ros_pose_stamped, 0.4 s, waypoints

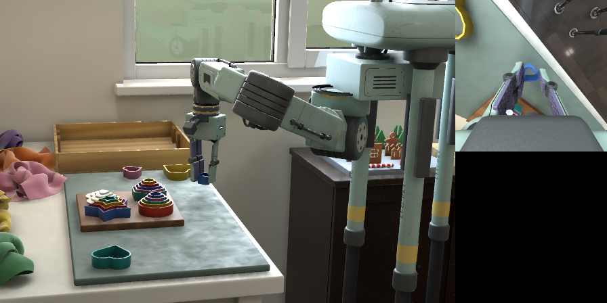R 510 -133 67, 1 0 -100, -73 69 -1, 28. Base. Camera 872 1527 547, -24 -94 -24, -97 24 2
pose: {position: {x: 0.5100, y: -0.1328, z: 0.0668}, orientation: {x: -0.397, y: 0.918, z: -0.002, w: 0.003}}
gripper: {position: 0.0278}
base: {forward: 0.0000, left: 0.0000, turn_left: 0.000}

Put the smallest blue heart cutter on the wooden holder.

pose: {position: {x: 0.5420, y: -0.1264, z: 0.1103}, orientation: {x: -0.572, y: 0.820, z: 0.000, w: 0.002}}
gripper: {position: 0.0221}
base: {forward: 0.0001, left: 0.0000, turn_left: 0.000}
